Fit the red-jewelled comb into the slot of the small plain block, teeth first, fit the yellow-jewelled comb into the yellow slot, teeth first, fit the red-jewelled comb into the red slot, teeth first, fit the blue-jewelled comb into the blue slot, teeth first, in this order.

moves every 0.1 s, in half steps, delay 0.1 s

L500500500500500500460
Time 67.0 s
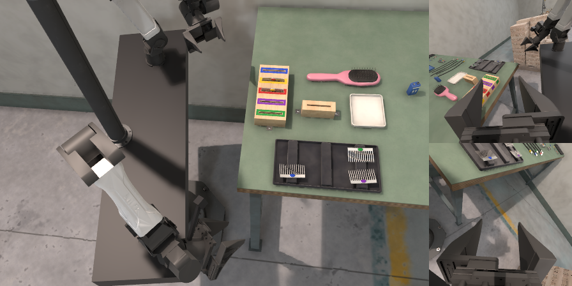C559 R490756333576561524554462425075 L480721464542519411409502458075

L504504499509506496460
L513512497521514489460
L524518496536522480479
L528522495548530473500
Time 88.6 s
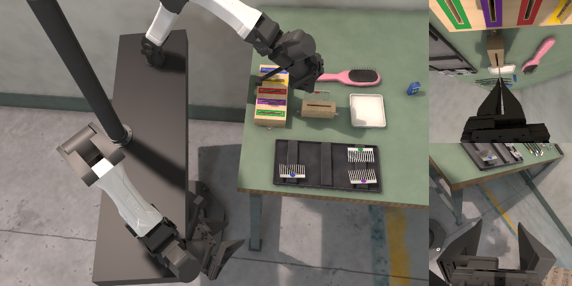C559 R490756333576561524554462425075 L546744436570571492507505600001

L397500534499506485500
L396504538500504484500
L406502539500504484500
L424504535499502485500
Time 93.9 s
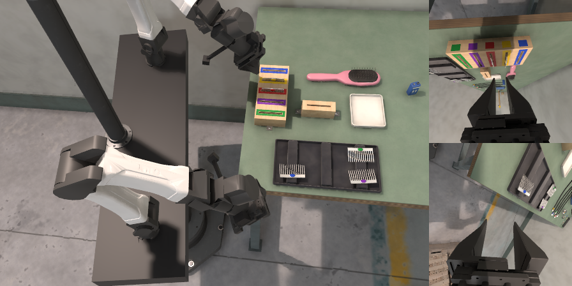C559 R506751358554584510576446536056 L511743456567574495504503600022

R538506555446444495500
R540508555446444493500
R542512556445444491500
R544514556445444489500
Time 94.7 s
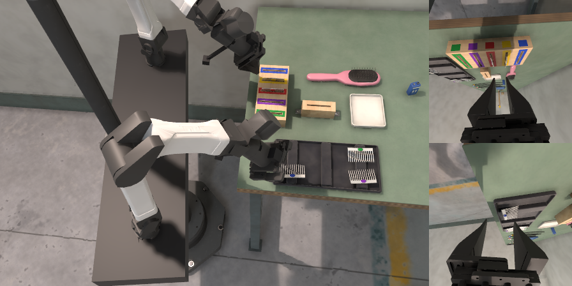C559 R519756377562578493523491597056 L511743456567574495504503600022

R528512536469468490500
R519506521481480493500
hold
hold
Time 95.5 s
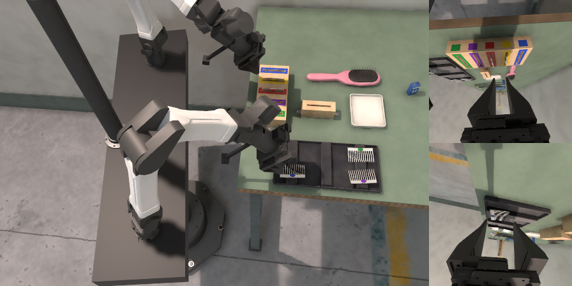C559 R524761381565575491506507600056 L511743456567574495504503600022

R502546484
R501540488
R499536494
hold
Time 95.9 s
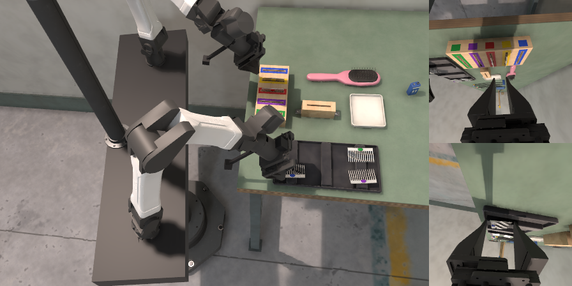C559 R525766380565576492507505600056 L511743456567574495504503600022

R497518495
hold
hold
R495512495499498504484
hold
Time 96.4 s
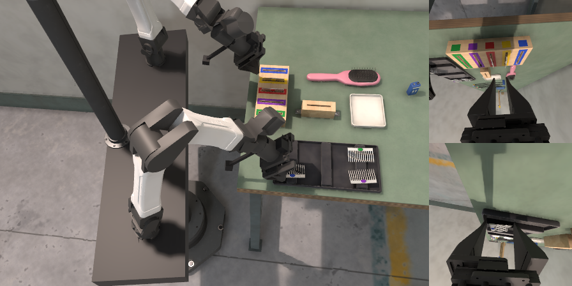C559 R525767380565576492507505600056 L511743456567574495504503600022

hold
R495512497499500504491
hold
hold
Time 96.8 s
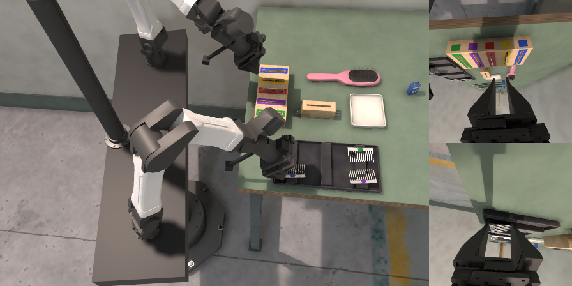C559 R525767380565576492507505600044 L511743456567574495504503600022

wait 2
R499472504500498500500
R501434513500494498500
R503416521499482496500
R506416534498466493500 L493502504500502502500
R508430549494446492500 L500494498498514510500
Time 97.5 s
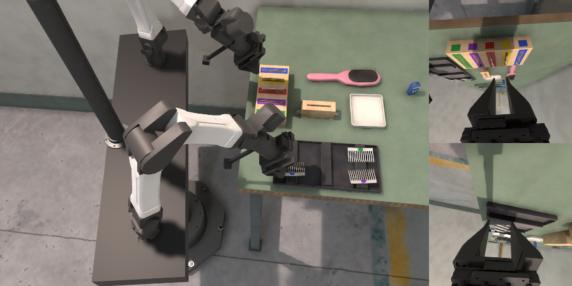C559 R524760381564576494501507600044 L511743456567574495504503600022

R509440556490432491500 L509484490494526515500
R507450555486424488500 L516474485491534518500
R506456553485422486500 L516470483487536518500
R502462552483422484500 L514472485486538517500
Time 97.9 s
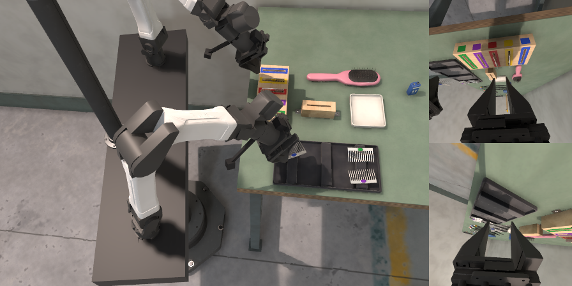C559 R524752389564575515460516590044 L512740454558579482520508598022

R498466549484424482500 L512474486486538517500
R498466549487424476500 L512476486482538514500
R498466549488426472500 L512476486481538512500
R496470549487426470500 L512478486477536509500
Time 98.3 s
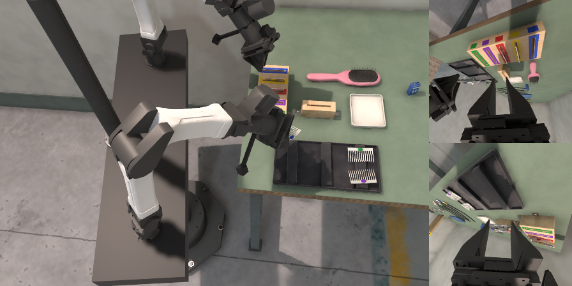C559 R524748397559572537426530560044 L514735451543582461541520589022

R494474548487428468500 L514478487476536506500
R494474548488428464500 L514480487472534504500
R495476546491430461500 L516482485470534503500
R499486539492432459500 L514484485469532501500
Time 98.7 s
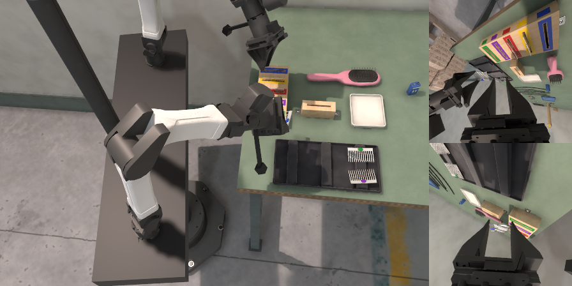C559 R524745405551566556415549519044 L515731448529575441558535573022

R500498533492434459500 L516486485467530498500
R500498535492436457500 L518488486467526494500
R504494536495438453500 L521490482467524492500
R502496535497442452500 L514502468472520495500
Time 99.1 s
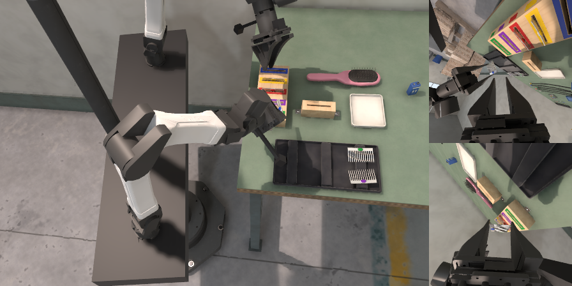C559 R523743412540557572431570483044 L518729445517561423571547553022

R498500533498446456500 L510512453480516499500
R499498529499454463500 L510524453489508501500
R503492523499464469500 L510528453498504501500
R505494514501480480500 L504524466
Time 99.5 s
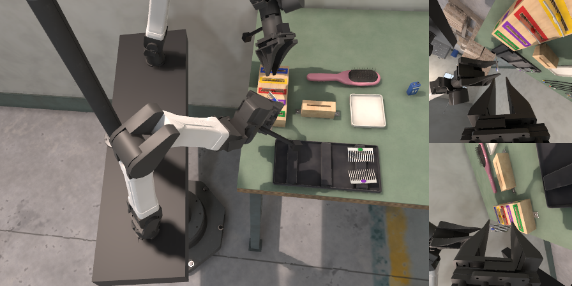C559 R524741418529548583461585464044 L519731438511552416575551542022

hold
hold
hold
L495518486501500502500
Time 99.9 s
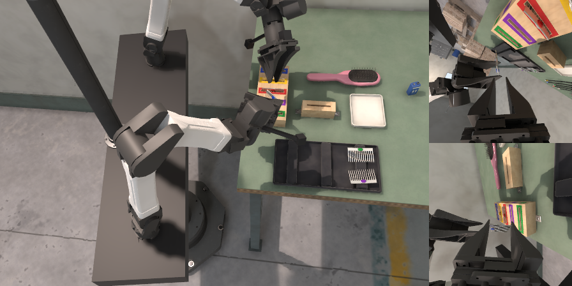C559 R524741419528547584468587462044 L520732435511552415576551541022

L492524475500500500500
L489536470501500502500
L488542474503500505500
L493536480
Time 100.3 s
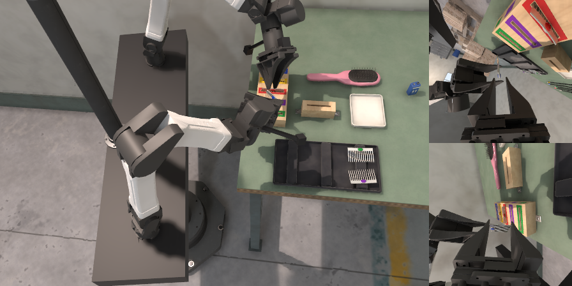C559 R524741419528547584468587462044 L518736431510552415576551541022

L496532484
L497526489
hold
hold
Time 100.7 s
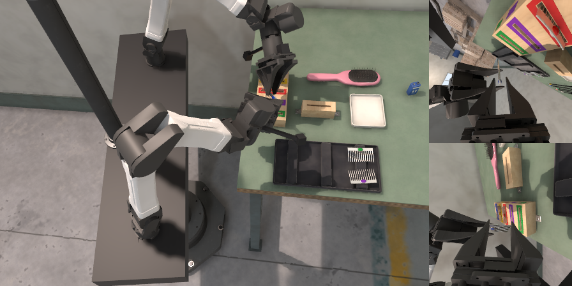C559 R524741419528547584468587462044 L518738429511552415576551541022

hold
L496516499501500504478
hold
hold
L496516499
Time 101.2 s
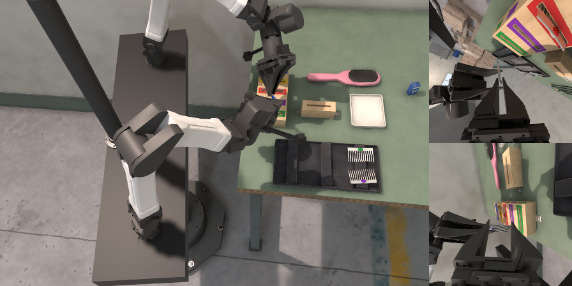C559 R524741419528547584468587462044 L518738429510552415576551540001

hold
hold
R503500503502498499520
hold
hold
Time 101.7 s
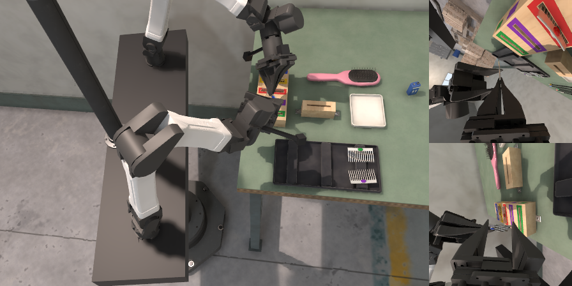C559 R524741419528546584468587463064 L518738429511552415576551540001

R502500500
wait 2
R491486477
R481470452 L495514503
R468454428 L491502527504496501500
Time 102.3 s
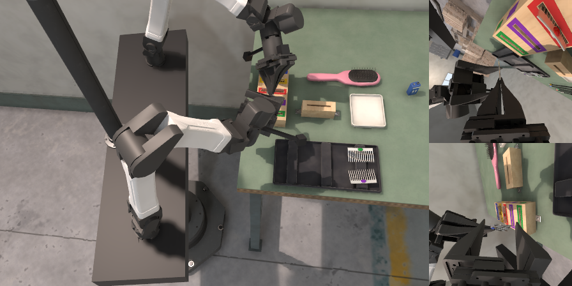C559 R523739415527546584468587463064 L518738429511552415576551541001

R460446420 L488490550509490498500
R458450420 L493482572518474492500
R457460425 L503476579528458486500
R463474441 L508480578534448486500
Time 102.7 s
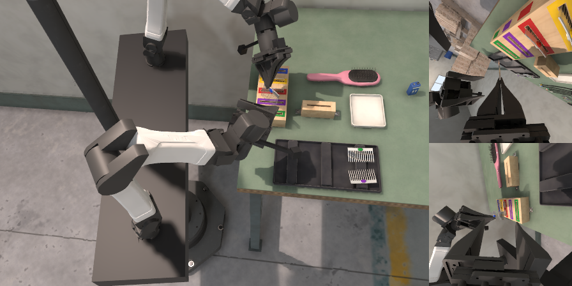C559 R517730401528545585469588463064 L517738440523560423570544556001

R468482455501500502500 L508488576537444484500
R480492474 L507500574533442483500
L507510574529438482500
R493500494500498500500 L507516574525436481500
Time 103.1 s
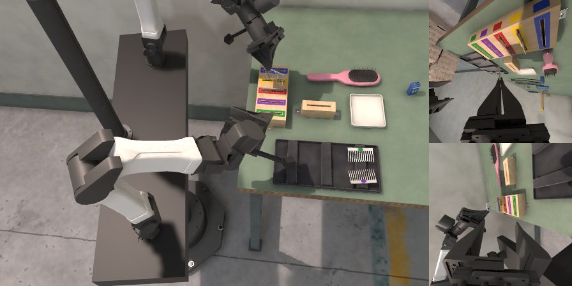C559 R514727396528545585469588464064 L519738453553570452547523585001

L507518572522438479500
L507522565515446479500
L507528555513456482500
R494500499 L504540544509472490500
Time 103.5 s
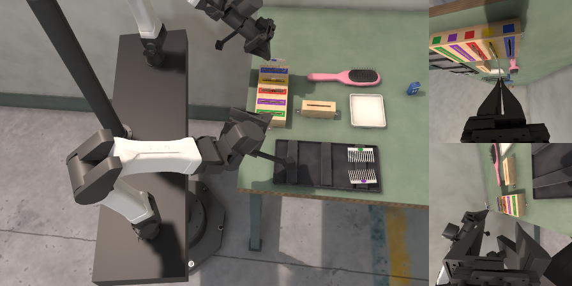C559 R513727396528545585469588464064 L521743466572567483516508598001

L502546533507486498500
L502536519
L501524511
hold
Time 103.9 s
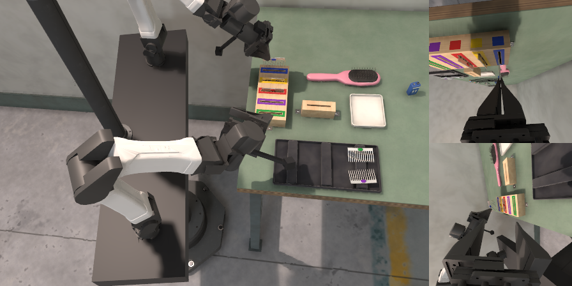C559 R513727396528545585469588464064 L521748470574566489510505599001

L499510506501498502500
hold
L499508506
L499508506
L500518508500496500500
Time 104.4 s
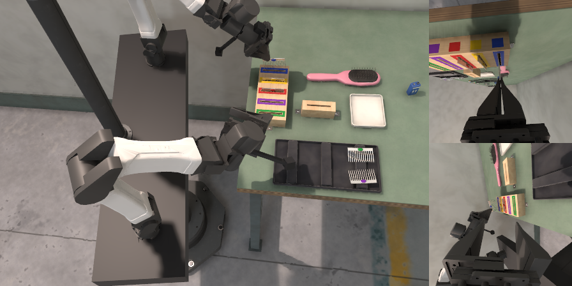C559 R513727396528545585469588464064 L521749470574567489510505599001

L500528508499494498500
L500532508499494498500
L498528508
L501518506
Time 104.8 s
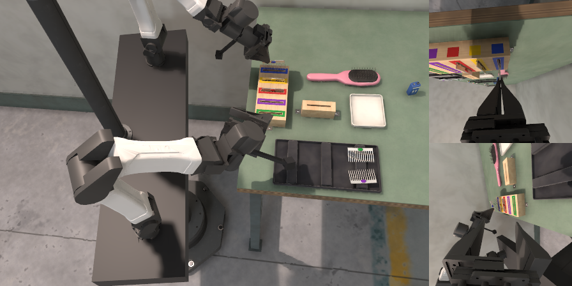C559 R513727396528545585469588464064 L521753470575565490508506600001

hold
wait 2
L498492500500496500500
L498482493
L499490494502494507500
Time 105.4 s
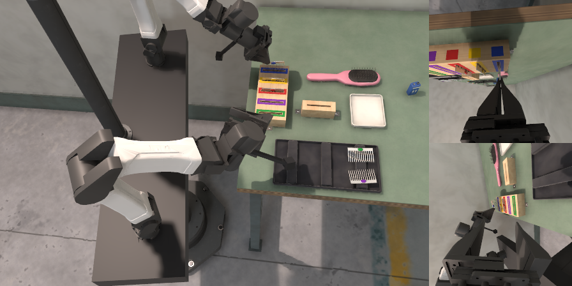C559 R513727396528545585469588464064 L520753470575566490508506600001

L505498495503494513500
L509506498502496517500
L508510500502496517500
L508518500501498515500
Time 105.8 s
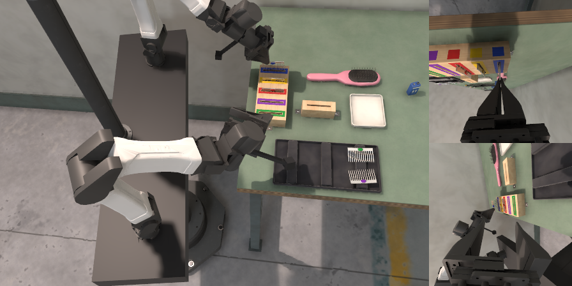C559 R513727396528545585469588464064 L521753470569572494505504600001

L508524502500498510500
L503536503501500506500
L499542504501500504500
L497534503
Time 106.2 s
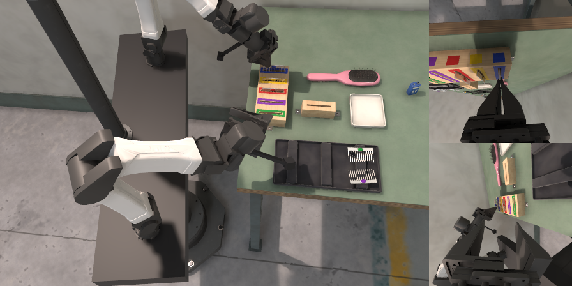C559 R513727396528545585469588464064 L521758470565576495504504600001

hold
hold
L493518504500500502521
hold
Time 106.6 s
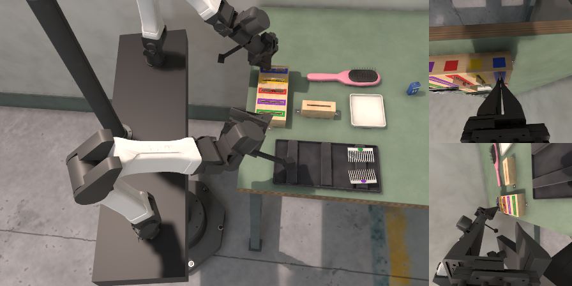C559 R513727396528545585469588464064 L521760470565576494504504600006

hold
L494514501501502504500
hold
hold
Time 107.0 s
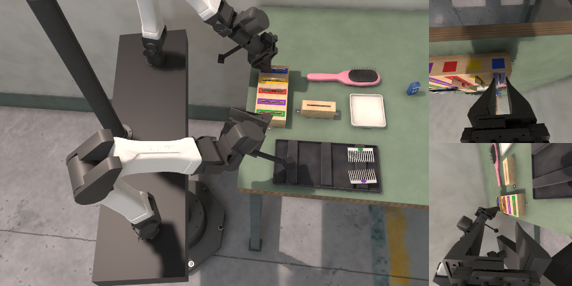C559 R513727396528545585469588464064 L521760470566575495504503600022

L497474497498500501500
L493440494497500497500
L474422506499500498500
L457420516500502498500
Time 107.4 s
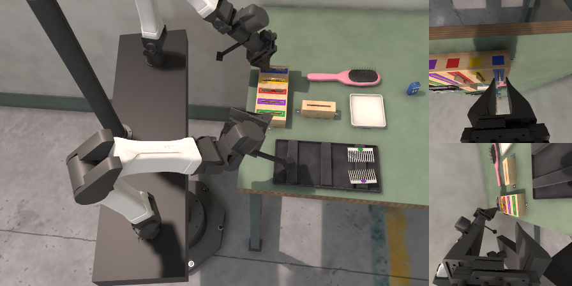C559 R513727396528545585469588464064 L518754471564576495504504600022

L446424520
L441426521
L448436520499500498500
L457450514
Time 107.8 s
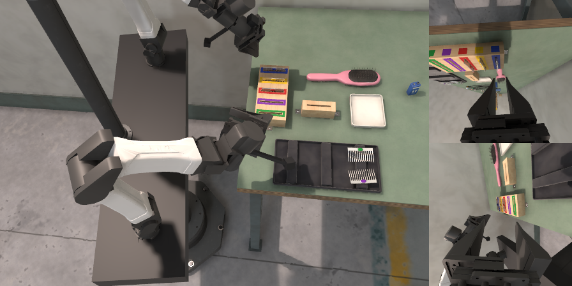C559 R513727396528545585469588464064 L509741474566575494505504600022

L475472510500500500500
L488484505
hold
hold
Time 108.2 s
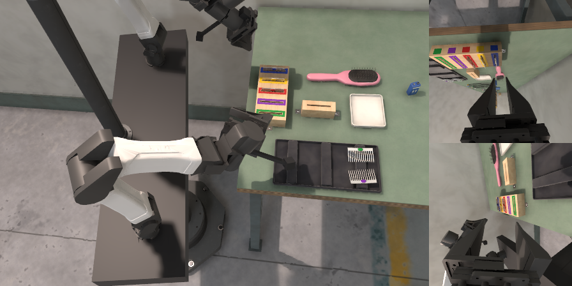C559 R513727396528545585469588464064 L506738475566575494504504600022

hold
hold
hold
hold
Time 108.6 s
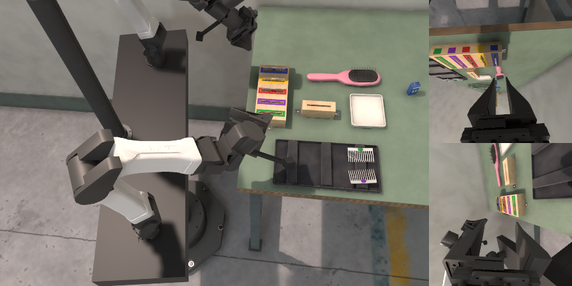C559 R513727396528545585469588464064 L506738475566575494504504600022

hold
hold
hold
hold
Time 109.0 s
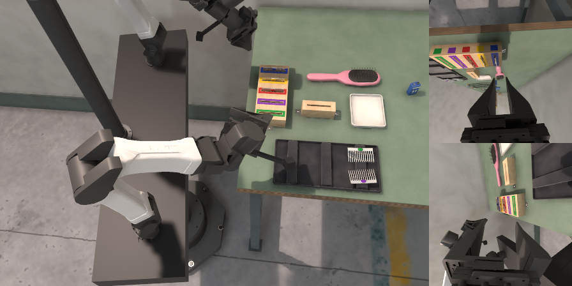C559 R513727396528545585469588464064 L506738475566575494504504600022

done
